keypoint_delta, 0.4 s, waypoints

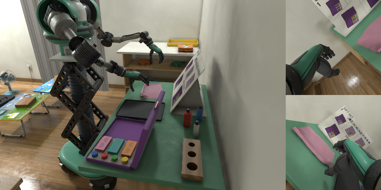R -26 496 1121, 39 92 -7, 92 -37 15, 85, tips 15 -6 123, 21 95 125, 4 94 125, -12 95 121, -27 93 108. L 93 432 1453, -1 100 1, -92 -2 40, 51, tips 14 -13 124, 21 -79 126, 4 -79 125, -12 -80 121, -27 -82 109. Base. Camera 1358, -1 45 90, 100 2 0

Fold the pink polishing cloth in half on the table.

R522492522493494475460524557t499505501i500500499m500500500l499502499 L500500500496501502505501498t500500501i500500500m500500501r500500500l500500500 B500500500
